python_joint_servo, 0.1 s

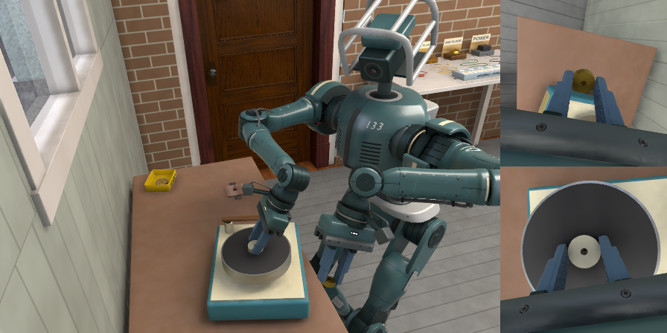R joints 95 -3 -94 78 -113 93 103, 519 65 154, 46 -17 -87, -37 -93 -1, 39. L joints 132 63 -122 115 -95 74 123, 487 312 230, 44 9 -89, 86 -31 40, 27. Torso joints 350. Base. Camera 886 733 818, -42 -76 -50, -86 51 -6
right.servo_j([1.651, -0.054, -1.634, 1.367, -1.978, 1.626, 1.796])
right.gripper.move(0.039)
left.servo_j([2.299, 1.099, -2.138, 2.006, -1.660, 1.293, 2.146])
left.gripper.move(0.027)
torso.move(0.350)
base.move(0.000, 0.000, 0.000)

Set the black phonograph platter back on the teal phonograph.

right.servo_j([1.645, -0.055, -1.641, 1.370, -1.987, 1.621, 1.802])
right.gripper.move(0.000)
left.servo_j([2.299, 1.100, -2.138, 2.007, -1.661, 1.293, 2.147])
left.gripper.move(0.000)
